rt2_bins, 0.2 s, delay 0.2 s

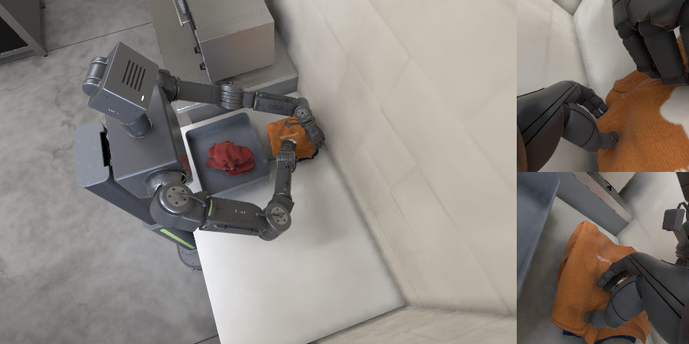R 498 39 58, 7 12 -99, 46 88 14, 37, tips 12 11 105, 18 59 105, 3 61 105, -11 56 102, -23 57 92. L 633 42 59, 18 14 -97, -23 97 10, 31, tips 13 -20 104, 18 -66 105, 4 -62 106, -11 -58 102, -23 -60 92. Base. Camera 251 -502 1208, 8 39 -92, 95 -32 -5

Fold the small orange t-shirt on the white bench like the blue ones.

0 128 128 128 128 128 128 152 128 128 128 128 128 128 128 128 128 128 128 128 128 128 128 128 128 128 128 128 128 157 128 128 128 128 128 128 128 128 128 128 128 128 128 128 128 128 128 128
